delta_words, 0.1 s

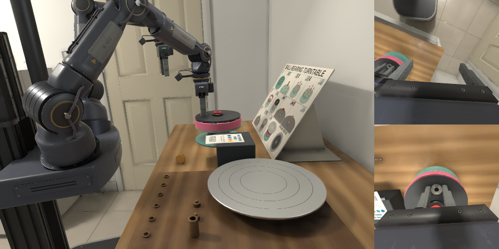R 46 215 909, 0 100 0, 7 0 100, 27. L -107 63 1108, 0 100 0, -20 0 98, 110. Base. Camera 329, -2 28 96, 100 8 0

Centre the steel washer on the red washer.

R right 7 up 22 near 1 close 27 L right 0 B500500500
